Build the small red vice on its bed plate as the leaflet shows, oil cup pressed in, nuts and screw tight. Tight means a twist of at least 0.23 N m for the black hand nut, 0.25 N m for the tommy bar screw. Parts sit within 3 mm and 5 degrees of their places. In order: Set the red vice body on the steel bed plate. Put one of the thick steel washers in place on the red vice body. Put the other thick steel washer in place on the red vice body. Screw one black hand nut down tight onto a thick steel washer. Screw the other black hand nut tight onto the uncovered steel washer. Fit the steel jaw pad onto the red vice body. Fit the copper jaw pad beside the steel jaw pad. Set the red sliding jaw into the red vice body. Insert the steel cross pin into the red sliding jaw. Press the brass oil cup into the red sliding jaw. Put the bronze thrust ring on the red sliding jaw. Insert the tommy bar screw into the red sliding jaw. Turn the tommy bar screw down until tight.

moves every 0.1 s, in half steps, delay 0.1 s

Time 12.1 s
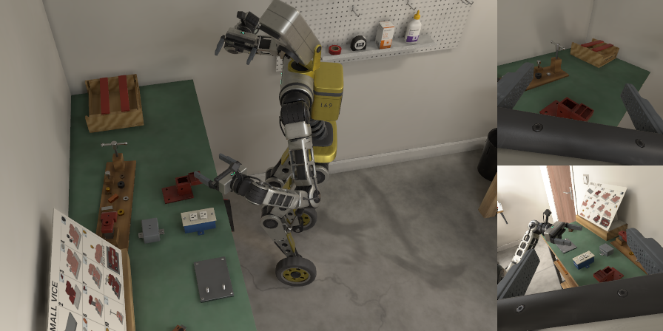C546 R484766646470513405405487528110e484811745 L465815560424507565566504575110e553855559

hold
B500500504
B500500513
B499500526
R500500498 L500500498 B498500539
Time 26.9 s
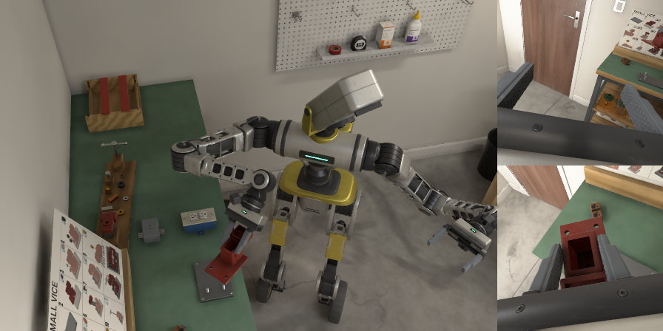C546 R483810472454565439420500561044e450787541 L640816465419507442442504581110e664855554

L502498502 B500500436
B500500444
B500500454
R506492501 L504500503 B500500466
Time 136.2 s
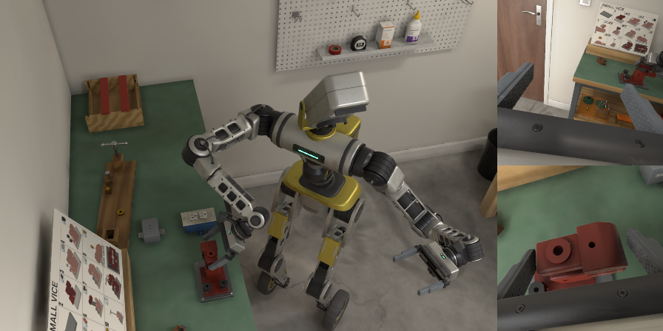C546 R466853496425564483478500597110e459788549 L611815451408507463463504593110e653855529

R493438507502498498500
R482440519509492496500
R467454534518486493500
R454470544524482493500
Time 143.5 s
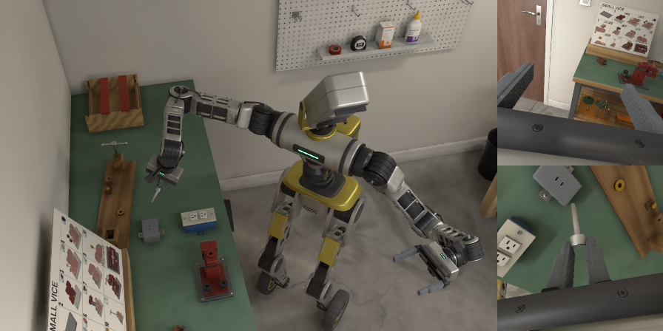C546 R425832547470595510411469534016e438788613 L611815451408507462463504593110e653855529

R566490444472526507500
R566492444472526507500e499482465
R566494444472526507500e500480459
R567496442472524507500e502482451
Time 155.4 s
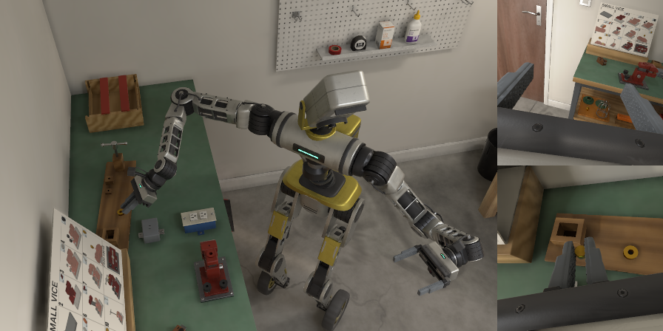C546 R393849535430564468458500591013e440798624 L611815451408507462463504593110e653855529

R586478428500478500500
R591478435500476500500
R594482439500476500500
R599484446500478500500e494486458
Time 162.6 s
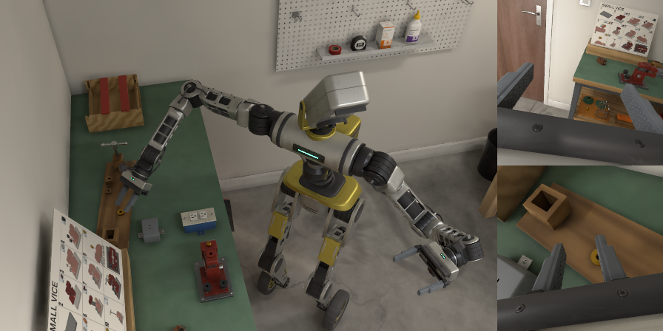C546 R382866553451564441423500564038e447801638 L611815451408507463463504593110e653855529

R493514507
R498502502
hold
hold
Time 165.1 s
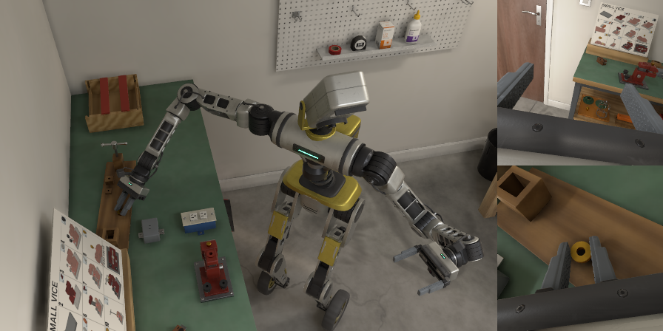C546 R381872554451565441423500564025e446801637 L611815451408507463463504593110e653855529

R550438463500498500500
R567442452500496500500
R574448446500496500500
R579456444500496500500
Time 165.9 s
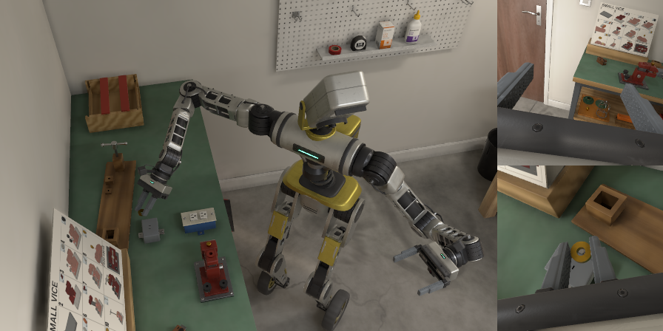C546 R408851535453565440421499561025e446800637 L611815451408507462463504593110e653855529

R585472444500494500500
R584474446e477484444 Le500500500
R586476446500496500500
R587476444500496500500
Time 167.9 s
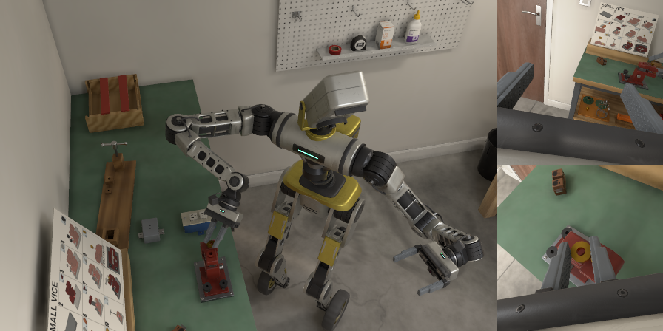C546 R469841493460566436415499552025e440792579 L611815451408507462463504593110e653855529

R497522485500500502500
R501514496
R500508498
R500506500
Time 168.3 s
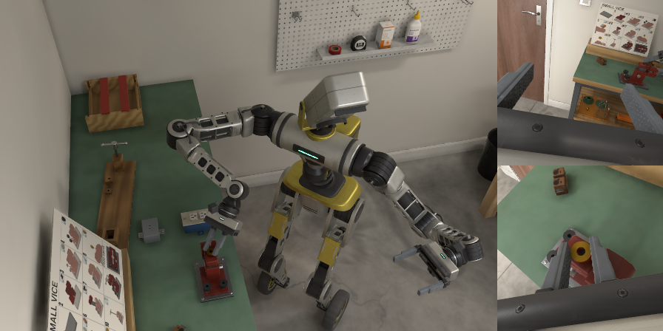C546 R469845490459565436415498552025e441795575 L611815451408507462463504593110e653855529

R500504500
hold
hold
R500502500500500500519
hold
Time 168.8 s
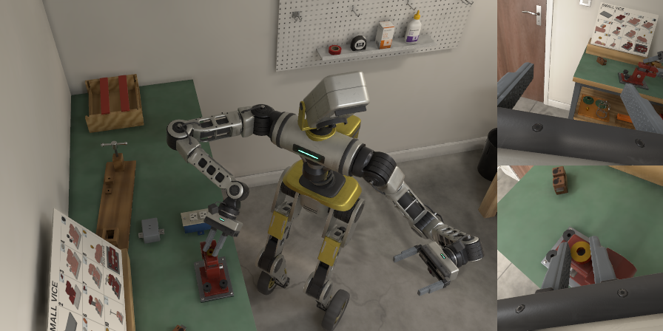C546 R469845490459565436415498552026e441795575 L611815451408507463463504593110e653855529

hold
hold
R495488505500502500500
R487470512
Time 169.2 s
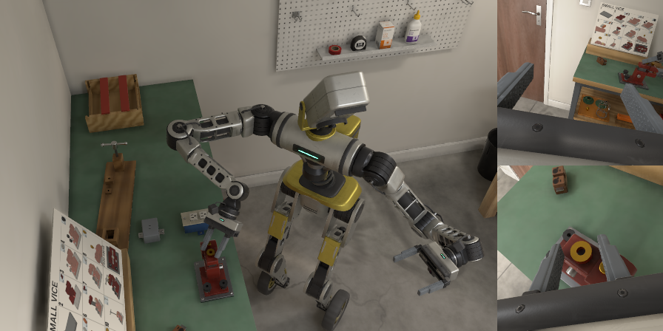C546 R469846490459565436415498552044e441795575 L611815451408507462463504593110e653855529

R468460526500506500500e491478537
R442464543498512502500e486480560
R427474559498516502500e484490578
R421480568500518502500e487500587
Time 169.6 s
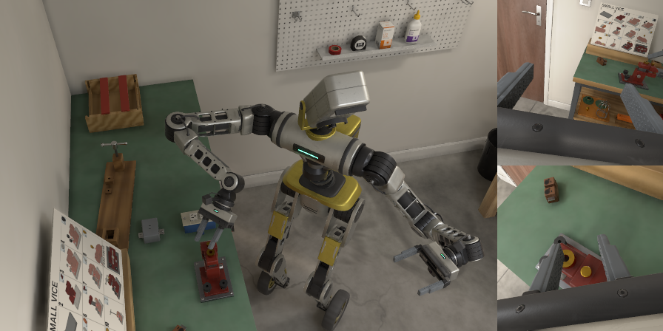C546 R460838497455564438418498558044e438791588 L611815451408507463463504593110e653855529

R421484570500518502500e489504596
R420488572500518502500e498506593
R420490572500518502500e504508593
R422490572498518500500
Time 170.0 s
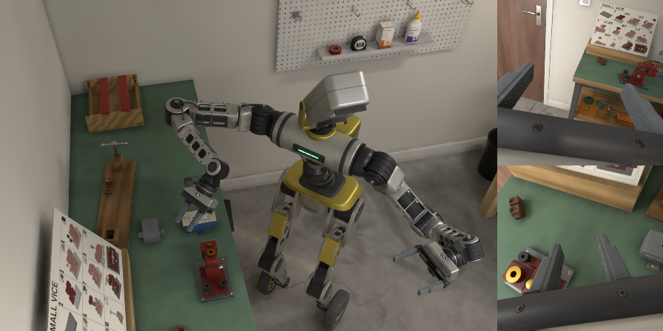C546 R444835511447564444426498567044e437792603 L611816451408507463463504593110e653855529

R424490574498518502500
R425492579500518502500
R427494579500518502500
R429494580500518502500
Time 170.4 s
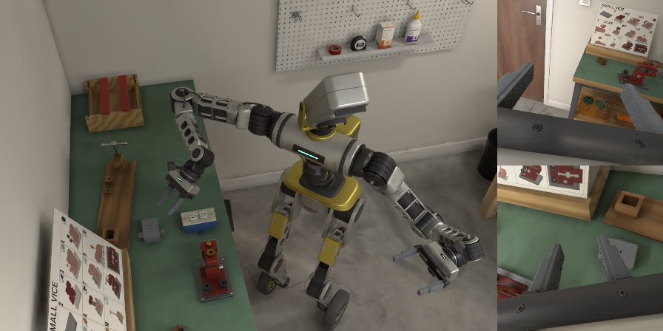C546 R425833529439563451437498577044e442797628 L611815451408507463463504593110e653855529

R429496580500518502500
R430496582498518502500
R432496584500518502500
R434496585500518502500
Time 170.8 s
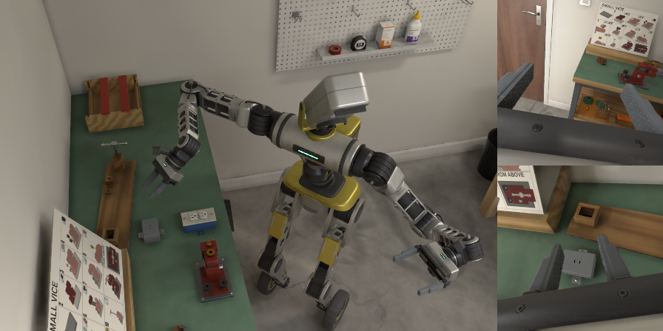C546 R410832547432561459448498585044e450801643 L611815451408507463463504593110e653855529

R436498585498518502500
R437498587498520502500
R439498588500520502500e536518536
R441500588500518502500e534520531
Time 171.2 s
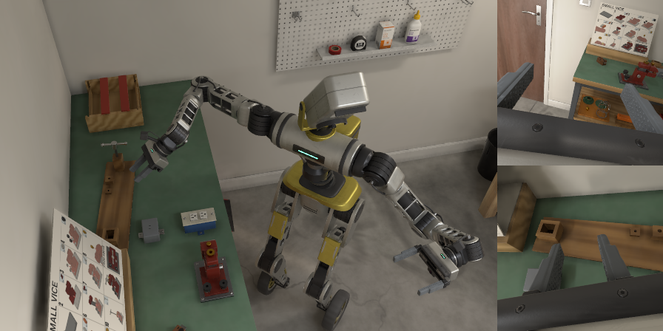C546 R396831566426560469460499592044e458805653 L611815451408507463463504593110e653855529

R441500590500518502500e533516529
R445502593500518502500
R445498591497518504500
R447500593498518502500
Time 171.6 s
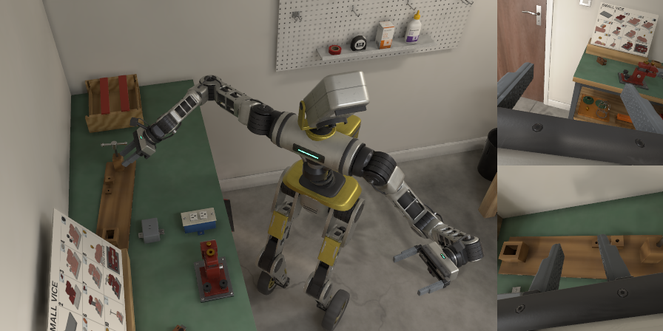C546 R384831583423559478471499596044e463807658 L611815451408507462463504593110e653855529

R448504594500518502500
R452506594500518502500e518508512
R459508583500516502500e514510509
R469510563500512502500e511508506
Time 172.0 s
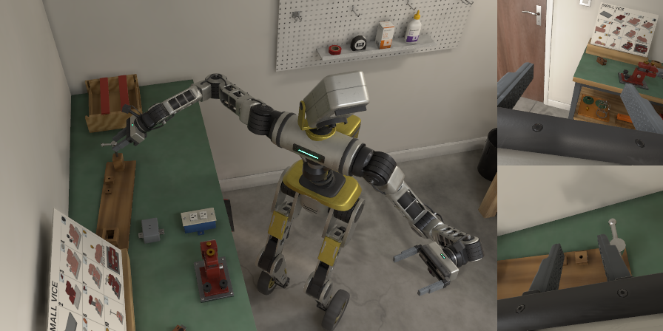C546 R372832606419558489486500599044e469809662 L611815451408507463463504593110e653855529

R482510539500508500500
R493504517
hold
hold
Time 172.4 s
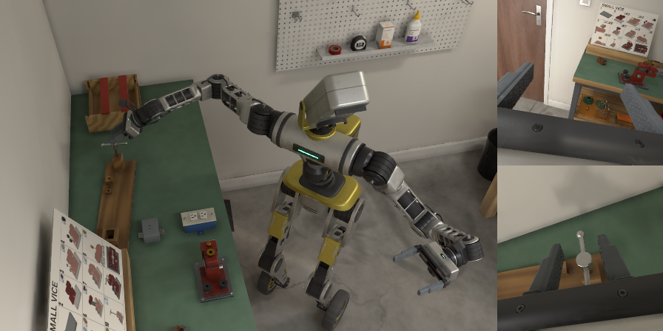C546 R368834614419558492491500600044e470809662 L611815451408507463463504593110e653855529

R500524498
R500548498500502502500
R500550500
R500538500
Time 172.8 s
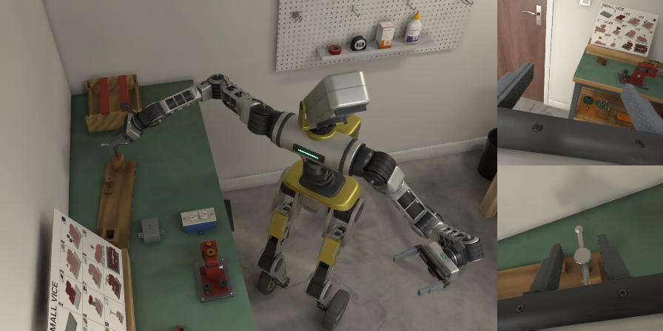C546 R368840613418557493491500600044e470809662 L611815451408507463463504593110e653855529

R500522500
hold
hold
hold
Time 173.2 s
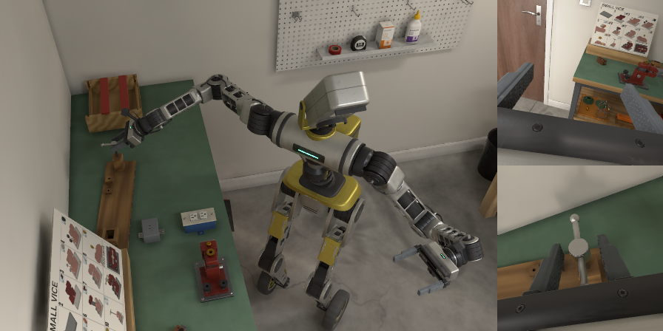C546 R368844613418557493492500600044e470810662 L611815451408507463463504593110e653855529

R500500500500500500460
R500500500500500500460
R500500500500500500465
hold
R500488500
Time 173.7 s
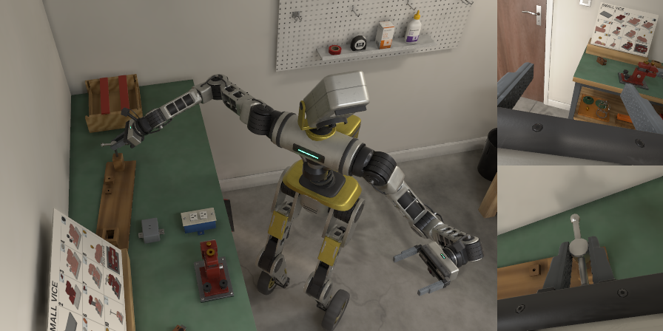C546 R368844613418557493491500600022e470810662 L611815451408507463463504593110e653855529

R500464500
R502444498e500500500
R502436498e496500497
R500436500e495496497
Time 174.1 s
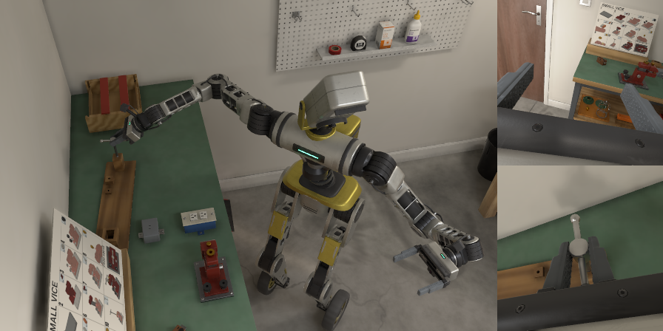C546 R368836613418557493492500600022e470809662 L611815451408507462463504593110e653855529

R498436500e493492496
R506442489502498500500e489492494
R517448467502496500500e489496494
R528458442500492502500e484496489
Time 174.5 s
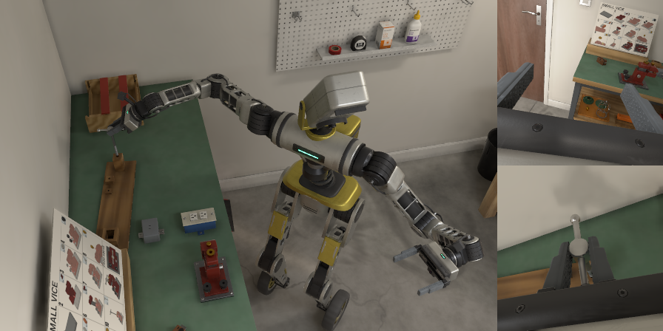C546 R369823611419557492490499600022e467808661 L611815451408507463463504593110e653855529

R541468420500490502500e480492486
R549476408500488500500e477492483
R554482405500486500500e475492481
R553484407498486500500e474488478
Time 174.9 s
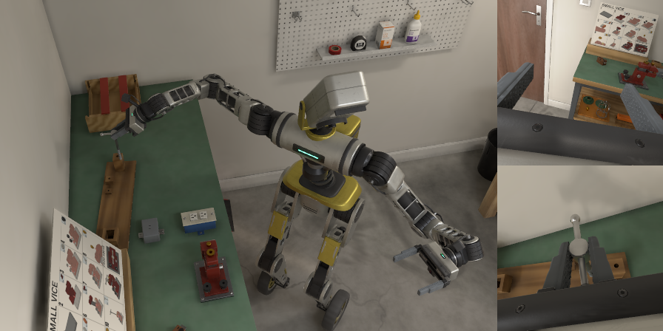C546 R379816594419557486482499598022e463806657 L611815451408507462463504593110e653855529

R555486407498488500500e469488473
R557488408500488500500e464486466
R559490408500486500500e463484462
R561490408500486500500
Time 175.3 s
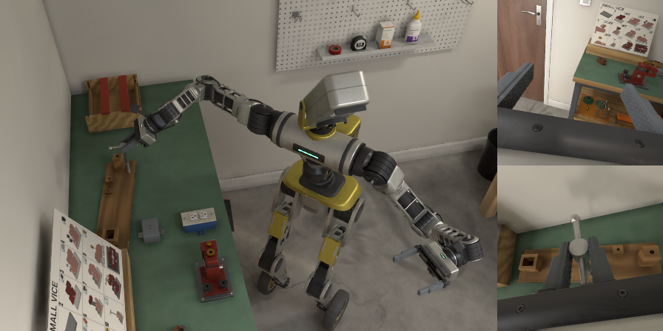C546 R391813573421557478473500596022e455803650 L611815451408507462463504593110e653855529

R563492409500486500500
R563490411500486500500
R565492411500486500500
R567494411500486500500
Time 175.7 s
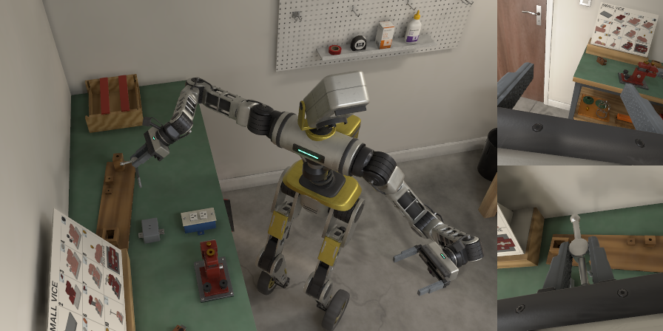C546 R405811554423557470463500593022e447798638 L611815451408507462463504593110e653855529

R568494414500486500500
R570494416500486500500
R572494417500486500500e474468417
R572496417500486500500
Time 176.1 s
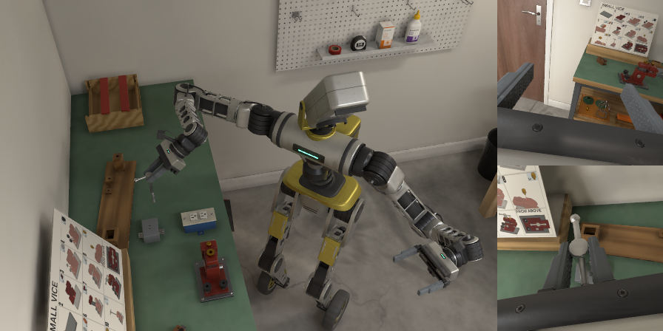C546 R419810537427557463455500589022e441795626 L611815451408507462463504593110e653855529

R572494419498486500500
R573498419498486500500
R577498422500486500500
R579498422500486500500e505476403
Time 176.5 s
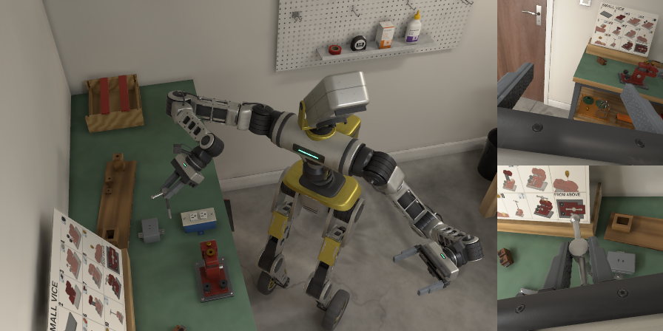C546 R435810519431557455446500584022e437788606 L611815451408507462463504593110e653855529

R579498422500486500500e513474403
R581500424500486500500
R580504426498486500500
R572506437498488502500
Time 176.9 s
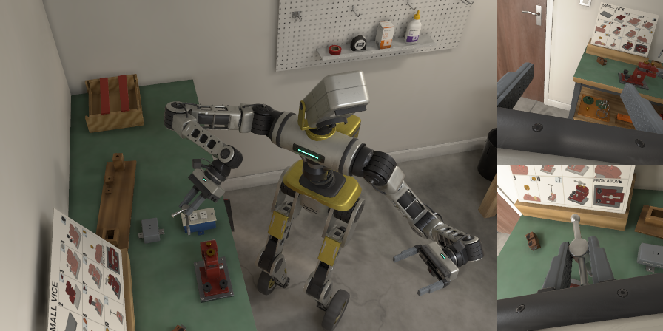C546 R455810500437557448436500577022e441784579 L611815451408507462463504593110e653855529

R557508452500490502500
R535508470500494500500
hold
R502500498
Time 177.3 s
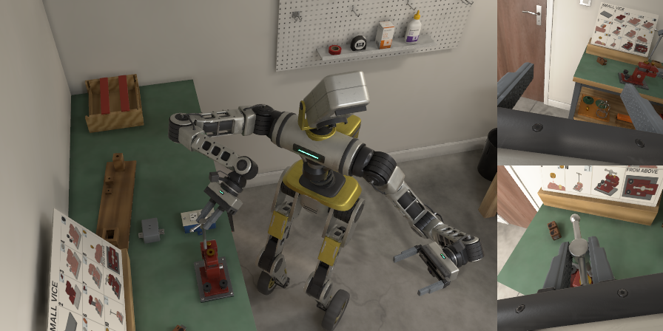C546 R465812491439557444432500573022e445783570 L611815451408507462463504593110e653855529

hold
hold
R513502496502500498500
R524506495504500499500
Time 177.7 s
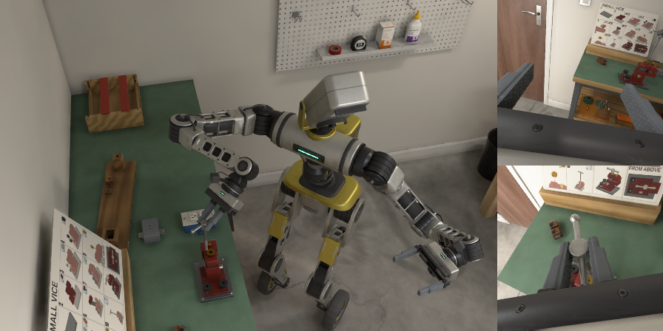C546 R465812491440557444432500573022e445784570 L611815451408507463463504593110e653855529

R517506495504500499500e509492486
R507506497
R500506500
R500508500
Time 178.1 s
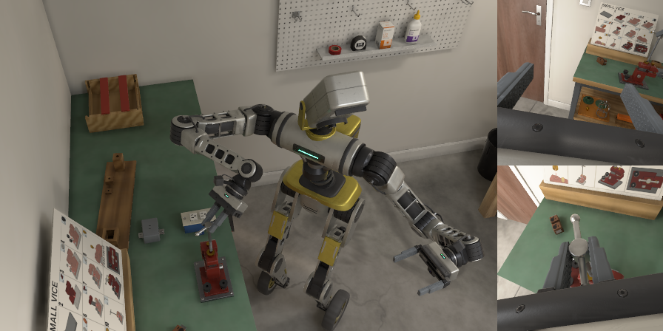C546 R468813490440559445432499573022e447783567 L611815451408507462463504593110e653855529

R500510500
R500514500
R500522500
R498528500
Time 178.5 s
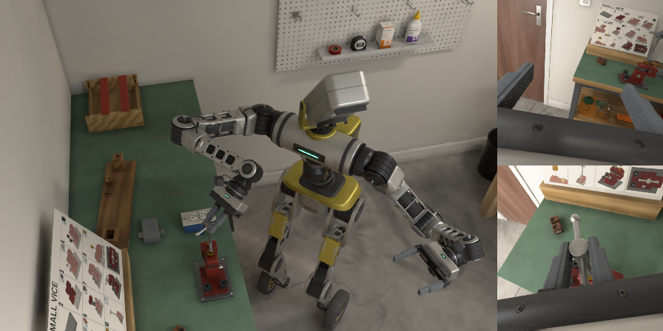C546 R469814490440558445432499573022e446783567 L611815451408507463463505593110e653855529

R498528498
hold
hold
R496514497
R494500499
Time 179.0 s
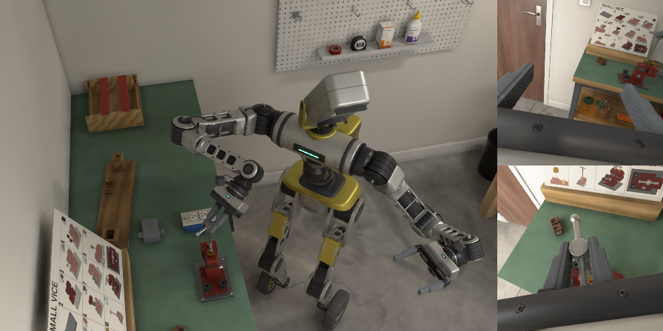C546 R469814490439557444432499573022e447783567 L612815452408507462463504593110e653855529

R485492503500500498500
R478484510496500501500
R482486507
hold
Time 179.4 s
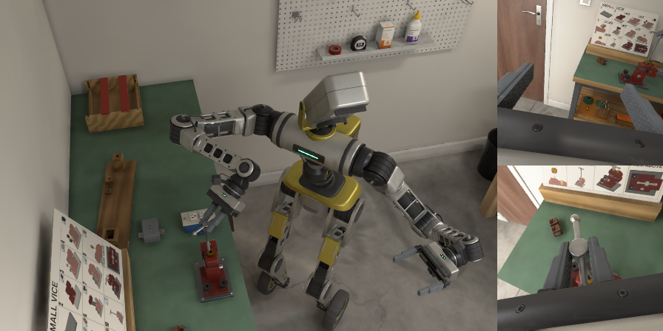C546 R465812491440557444432500573022e445783570 L611815451408507463463504593110e653855529

hold
hold
R513502496500500502500
R524506493
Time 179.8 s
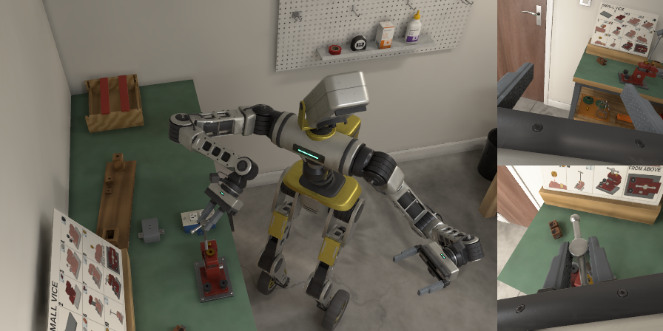C546 R465812491440557444432500573022e445783569 L611815451408507463463504593110e653855529

R519508496
R506508499
R500506500
R500506500
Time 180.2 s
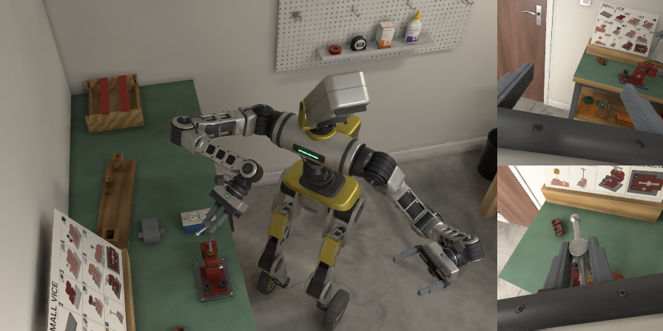C546 R468814490439556444432500573022e446784567 L611815451408507463463504593110e653855529

R502508500
R500512500
R500514500
R500514500
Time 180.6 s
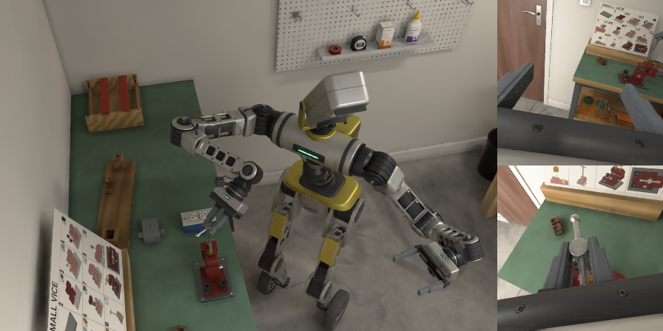C546 R468816490439556444432500573022e446785567 L611815451408507463463504593110e653855529

hold
R500502502
hold
hold
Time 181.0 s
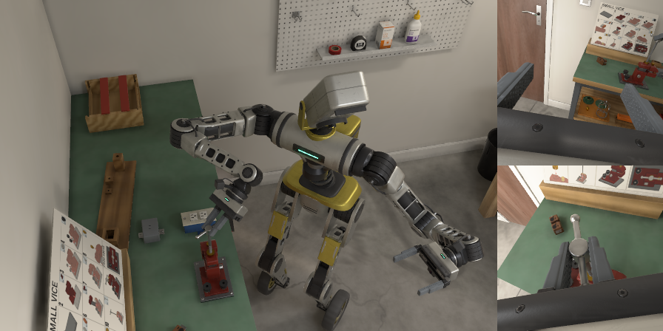C546 R468817490439556444432500573022e446786567 L611815451408507462463504593110e653855529

R500522500
R500544502e498514498
R500554502
R502552502
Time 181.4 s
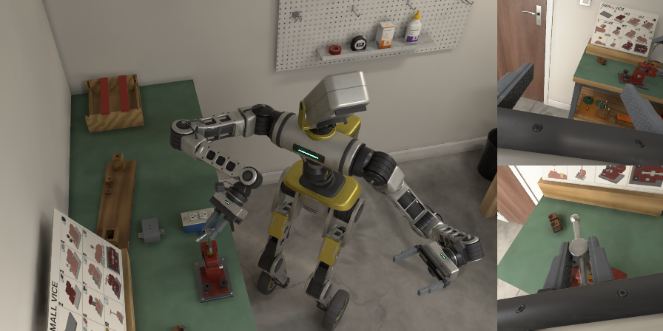C546 R468824490439556443432500573022e446789566 L611815451408507463463504593110e653855529

R502554502
R500552502
R500546502
R500536502
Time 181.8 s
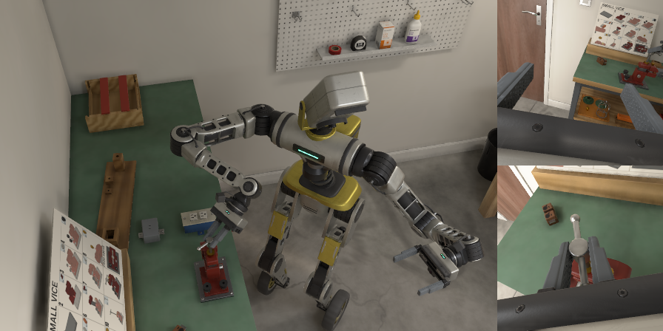C546 R468834490439556443432500573022e445794565 L611815451408507462463504593110e653855529

R500528502
R500522502502502500500
R499512504502512500500e512500480
R500508502502522500500e519490467
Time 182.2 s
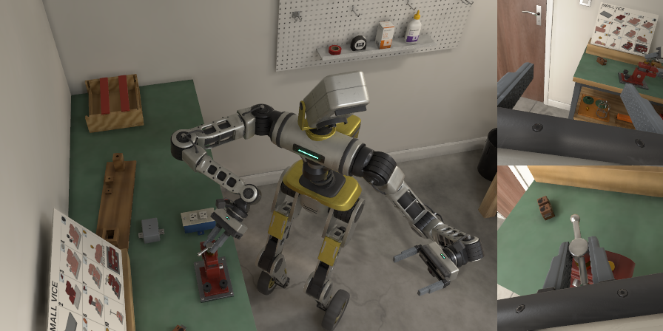C546 R468840490439556444433500574022e446797563 L611815451408507463463505593110e653855529

R499508504502530500500e527482458
R499508504502536500500e532480453
R499508504502538498500e536480454
R499508504502534498500e535486458
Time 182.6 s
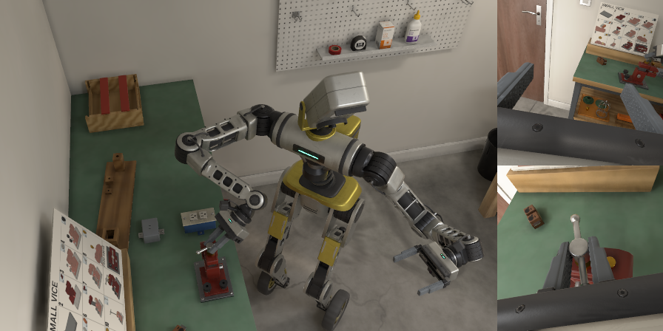C546 R468840491427556460452500588022e453792554 L611815451408507462463504593110e653855529

R500508502502522498500e521492476
R502508502
hold
hold
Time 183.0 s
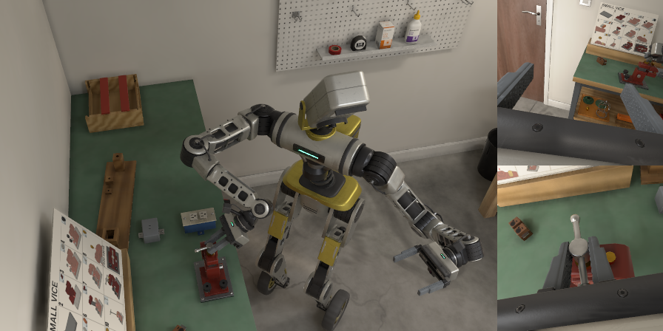C546 R468840491422556470464500593022e456791551 L611816451408507462463504593110e653855529

R500508502502500498518
hold
hold
hold
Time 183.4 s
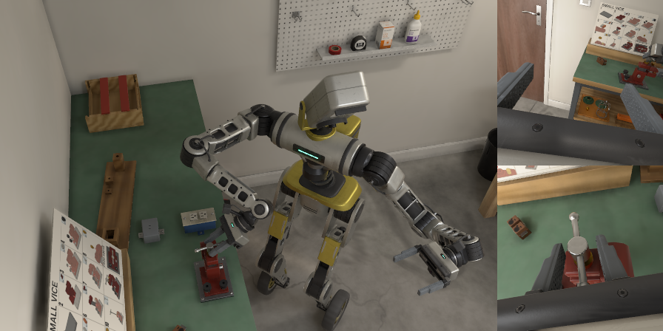C546 R468841491423556471464499593040e456791551 L611815451408507463463504593110e653855529

R502494500
R500470500e504464503
R500446500e507434507
R504446503502498490500e502430519
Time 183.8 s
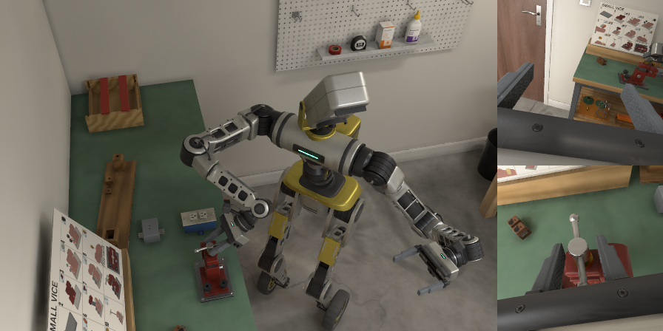C546 R468836491423556471464499593040e457784552 L611815451408507463463504593110e653855529

R503464507506500479500e497446526
R502480509512500472500e490462529
R504490509513500468500e484484527
R504496511513500466500e480498527
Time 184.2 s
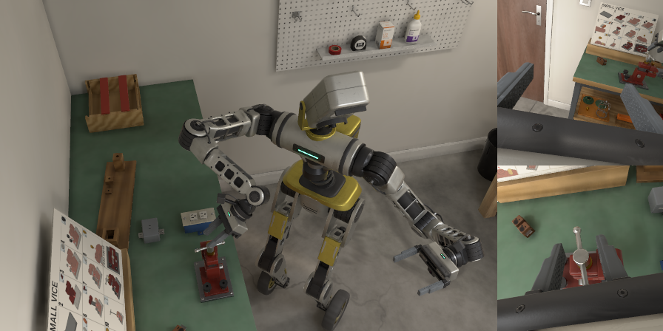C546 R468830492431568474464500593040e456776556 L611815451408507463463504593110e653855529

R502502511513500466500
R504504509511500467500
R504504511513500468500
R506504511513500466500
